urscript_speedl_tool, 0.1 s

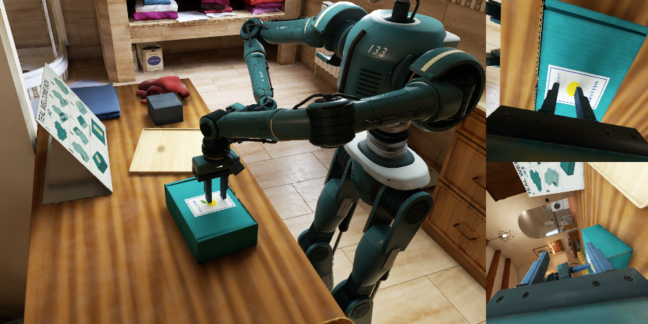R -70 623 1075, -75 13 -64, 13 99 5, 70. L -52 684 874, -1 100 0, -90 -1 -44, 30. Base. Camera 778, 1 55 83, 100 -3 0

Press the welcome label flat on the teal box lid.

speedl(in_tool([0.064, -0.025, -0.013, 0.00, 0.00, 0.00]), a=5) # right
rq_move(93) # right
speedl(in_tool([0.001, 0.000, 0.019, 0.00, 0.00, 0.00]), a=5) # left
rq_move(186) # left
set_base([0.000, 0.000, 0.00])
